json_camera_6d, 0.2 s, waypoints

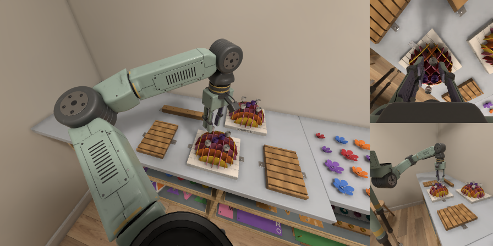R 104 2 547, 0 72 70, 86 -35 36, 33. Base. Camera 514, 0 -72 -70
{"arm": {"position": [0.104, 0.002, 0.547], "rotation": [-0.504, -0.600, 0.622, 0.864, -0.353, 0.359], "gripper": 0.033}, "base": [0.000, 0.000, 0.000]}

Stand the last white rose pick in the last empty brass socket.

{"arm": {"position": [0.114, -0.012, 0.508], "rotation": [-0.503, -0.600, 0.622, 0.864, -0.352, 0.360], "gripper": 0.054}, "base": [0.000, 0.000, 0.000]}
